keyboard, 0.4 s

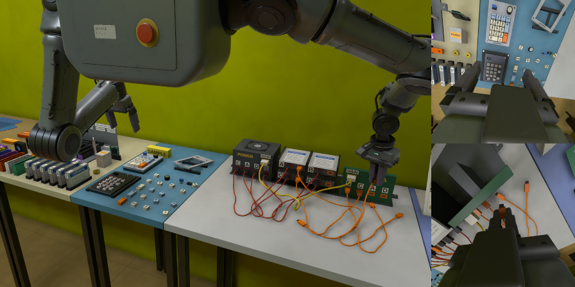R 531 480 913, 11 99 8, 60 0 -80, 13. L -333 369 1110, 11 97 24, 91 0 -40, 94. Base. Camera 593, 0 36 93, 100 -1 0

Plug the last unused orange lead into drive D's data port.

R> a71 r1 w31 q16 x13
